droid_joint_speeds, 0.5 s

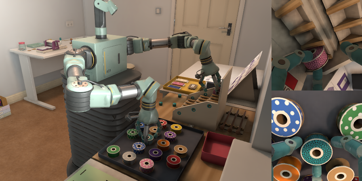R joints 85 44 -92 111 117 -104 -12, 461 -208 28, 0 0 -100, -37 93 0, 56, tips 0 -36 146, 32 18 147, -31 18 146. L joints 98 36 -92 92 107 -107 95, 623 233 156, 37 16 -92, -92 -7 -38, 46, tips 0 53 147, 15 -8 147, -21 -10 150. Torso joints 231. Base. Camera 862 -910 594, -51 77 -39, 83 55 1

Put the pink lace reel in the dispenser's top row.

[0.00, 0.00, 0.00, 0.00, 0.00, 0.00, 0.00, 0.60, 0.000, 0.000, 0.000, 0.000, 0.000, 0.000, 0.000, 0.000, 0.000, 0.00, 0.00, 0.00, 0.00, 0.00, 0.00, 0.00, 0.64, 0.000, 0.000, 0.000, 0.019, -0.006, 0.005, -0.014, -0.013, 0.002, 0.000, 0.000, 0.000, 0.000]
